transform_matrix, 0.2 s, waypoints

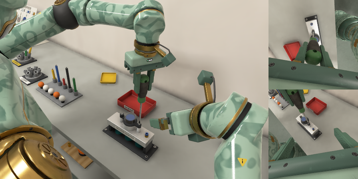R 417 -259 270, 29 69 -66, 92 -39 0, 110. L 444 -110 277, 1 1 -100, -96 27 0, 32. Base. Camera 80 -455 614, 57 60 -57, 75 -66 5
right matrix: 0.263 0.919 0.295 0.417 0.606 -0.395 0.691 -0.259 0.751 -0.003 -0.660 0.270; gripper: 0.110
left matrix: -0.272 -0.962 0.006 0.444 -0.962 0.272 0.007 -0.110 -0.008 -0.004 -1.000 0.277; gripper: 0.032
base: 0.000 0.000 0.000

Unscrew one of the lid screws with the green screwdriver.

right matrix: 0.263 0.919 0.295 0.418 0.606 -0.395 0.691 -0.259 0.751 -0.003 -0.660 0.270
left matrix: 0.220 -0.975 0.001 0.445 -0.975 -0.220 0.009 -0.110 -0.009 -0.003 -1.000 0.274; gripper: 0.000
